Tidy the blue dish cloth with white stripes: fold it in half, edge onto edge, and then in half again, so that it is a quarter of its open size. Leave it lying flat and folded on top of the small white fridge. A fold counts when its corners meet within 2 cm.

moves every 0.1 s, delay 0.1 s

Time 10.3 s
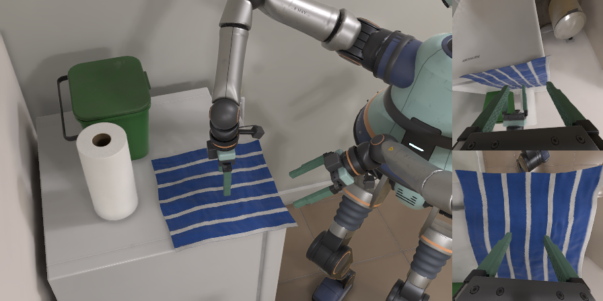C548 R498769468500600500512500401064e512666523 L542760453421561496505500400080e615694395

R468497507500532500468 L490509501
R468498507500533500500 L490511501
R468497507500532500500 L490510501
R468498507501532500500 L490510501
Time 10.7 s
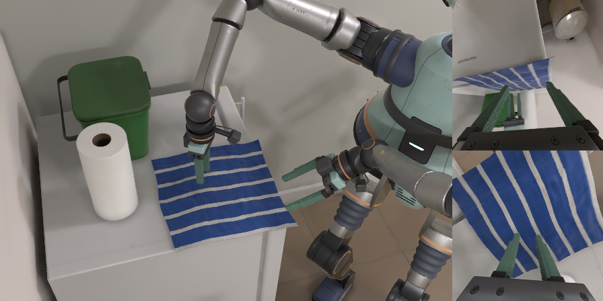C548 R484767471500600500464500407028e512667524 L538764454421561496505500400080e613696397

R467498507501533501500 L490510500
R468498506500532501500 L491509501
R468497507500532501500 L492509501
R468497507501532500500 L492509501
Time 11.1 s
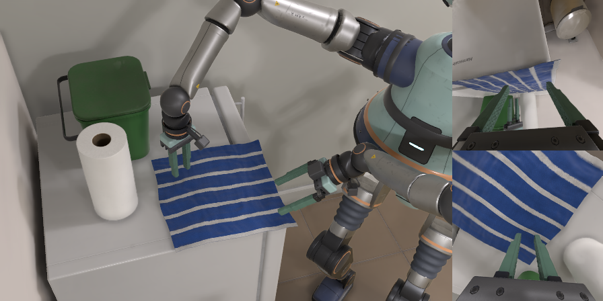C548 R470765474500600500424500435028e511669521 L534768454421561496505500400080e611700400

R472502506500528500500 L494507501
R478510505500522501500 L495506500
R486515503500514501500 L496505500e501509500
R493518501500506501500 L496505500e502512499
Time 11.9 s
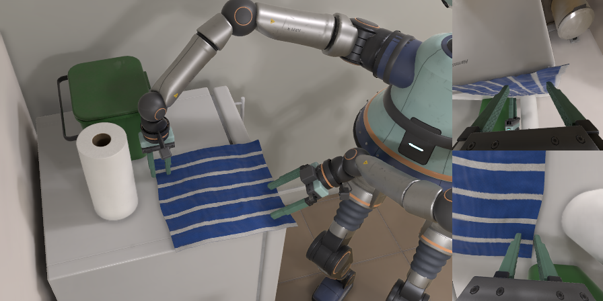C548 R458772476499600500404499471028e508677514 L530772454421561496504500400080e611706401

hold
R499503500 L499502500
R498509500 L499504500
R498511500 L498505500
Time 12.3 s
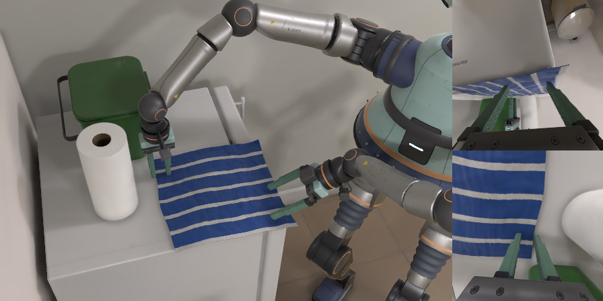C548 R458773476499600499404499471028e508678514 L530773454421561496505500400080e611707401

R499509500 L498503500
R500506500 L498502501
L498502500
R500505501 L497503500
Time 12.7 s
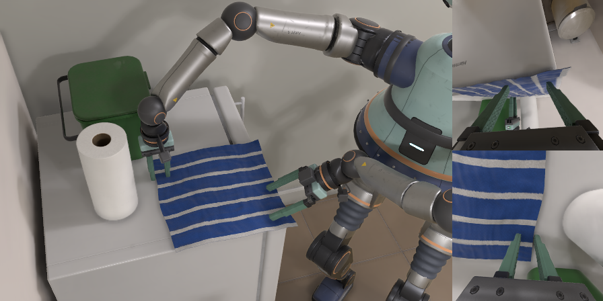C548 R458775476499600499404499471028e508680513 L529774454421561496505500400080e611708402

R500505501500500500493 L497503500
R501504501 L497502500
R501504501500500500490
R501504501500500500490 L498502500
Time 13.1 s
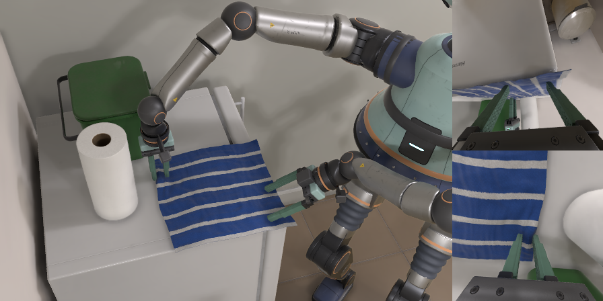C548 R458775476500600499404499471017e508680513 L528775454421561496504500400080e611709402

R502504501500500500494 L497502500
R503504502 L497502500
R504504502501500500495 L498502500
R504504502 L498502500
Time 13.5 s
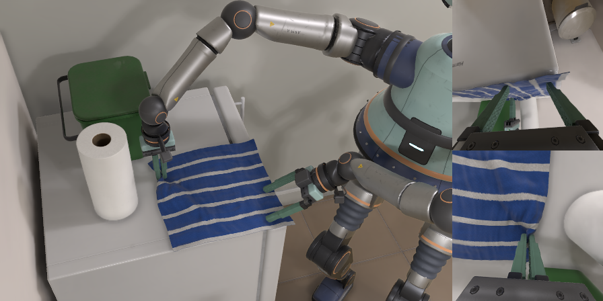C548 R458775476499600499404499471004e508679513 L527775454421561496505500400080e610709403

R504504502 L498502500
R504504503 L498502500
hold
R502505502
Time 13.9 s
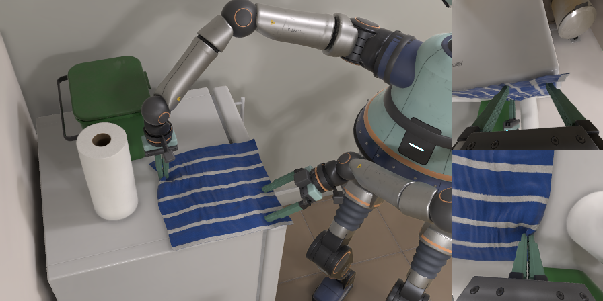C548 R460775477499600500404499471002e508678514 L527776454421561496504500400080e610709403

L499502499
hold
hold
R502502502500501499500
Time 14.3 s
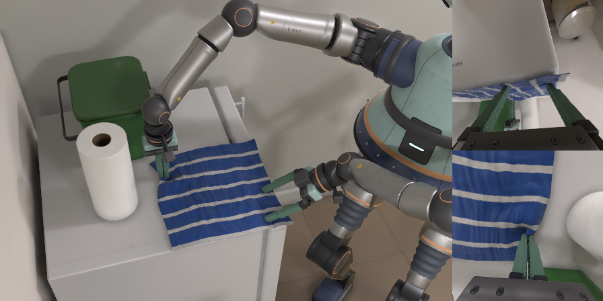C548 R460775477499600500404499471002e508678514 L526776454421561496504500400080e610709403

R503498502500502498500
R505490503
R510482503
R518475505500500501500
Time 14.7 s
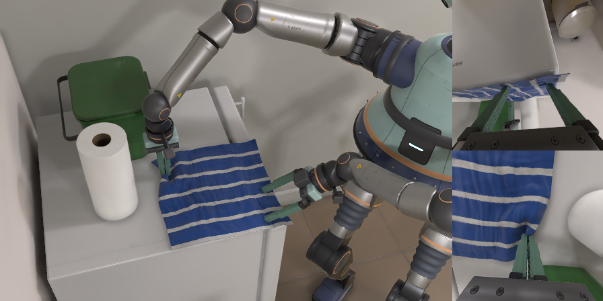C548 R462772478501600500404500472002e509676515 L526776454421561496504500400080e610709403

R524469507500500502500
R529470508499500503500
R534473509499500503500
R537479511499500503500
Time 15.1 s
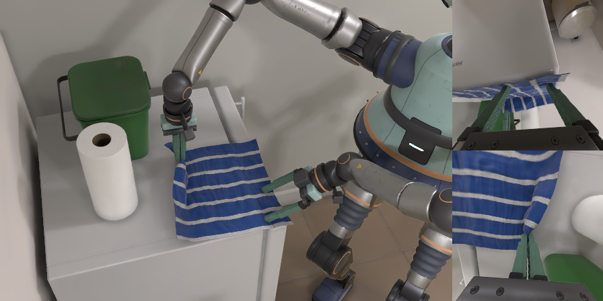C548 R473760481496600498404496473002e514664526 L526776454421561496504500400080e610709403

R539485512499499503500
R541491512499499504500
R543497512499500504500
R543504513499500504500e518485515
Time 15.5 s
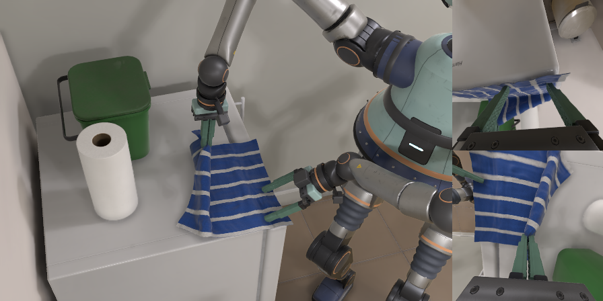C548 R490754487490599497405489472002e523652536 L526776454421561496504500400080e610709403

R540510512499500504500e511496517
R539518511498500503500e504503513
R536523510499500502500e497507507
R532528509499500502500e489514502
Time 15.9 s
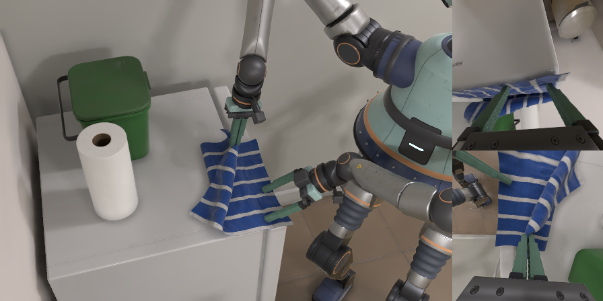C548 R507760492484598495405483473002e529649542 L526776454421561496504500400080e610709403

R526531508499500502500e483523502
R518527505e483526504
R510519503e487523505
R504510501e493513503
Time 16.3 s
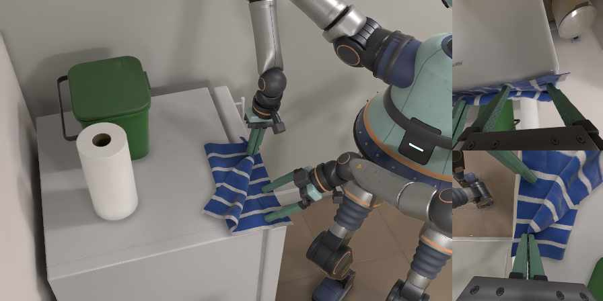C548 R516771495481598494406480473002e523657544 L526776454421561496504499400080e610709403

Re498505501
hold
R500500500
hold
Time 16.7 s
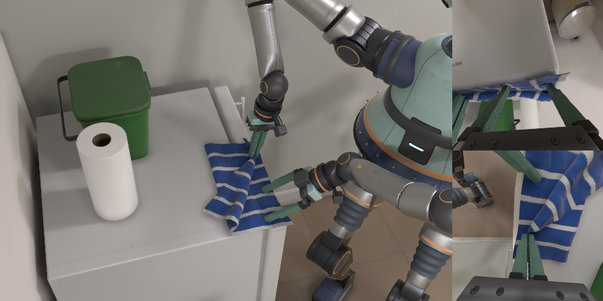C548 R517774496481598494406480473002e521661544 L526776454421561496504500400080e610709403

R499500500499500500520
R499499499499500501500
R498498498500500501537
R500498499
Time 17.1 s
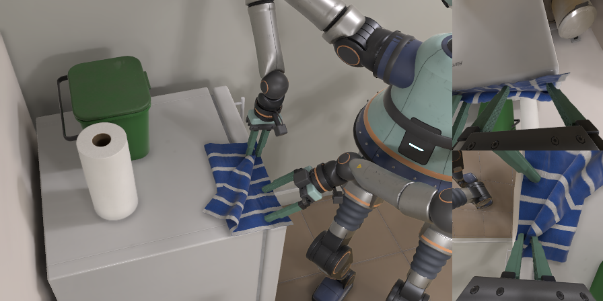C548 R517773495480598493406479473021e521661545 L526776454421561496504500400080e610709403

R502497501
R502491501
R500483499500501500483e512479495
R495479495500504500500e513476491
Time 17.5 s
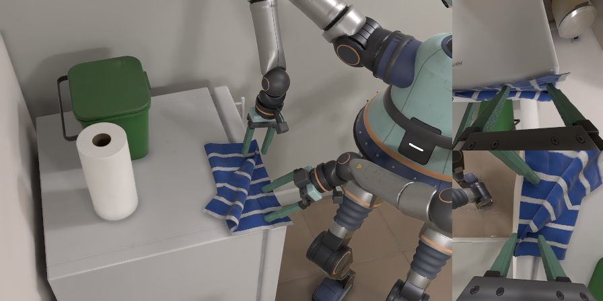C548 R518771495480598494406479473044e522659545 L526776454421561496504499400080e610709403

R491481490500508498500
R487488485500513497500
R485496481500515496500
R484500480500516496500
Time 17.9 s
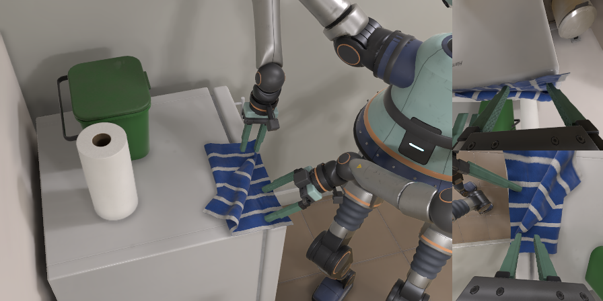C548 R515763491482598496403481484026e526651541 L526776454421561496504500400080e610709403

R484500480500517496500
R485500480500517496500
R484500480499517496500
R484500480499517496500
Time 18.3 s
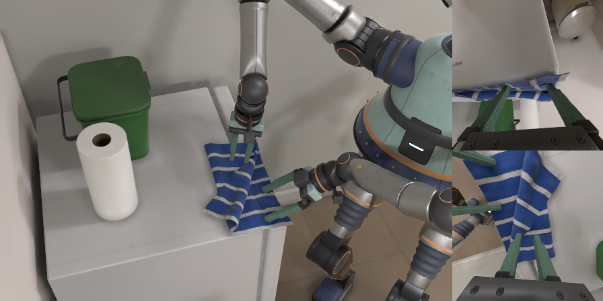C548 R508763482488599499401488509026e520655534 L526776454421561496504500400080e610709403

R484500480499516496500
R484500479500516496500
R484500479500516496500
R484501477499516496500
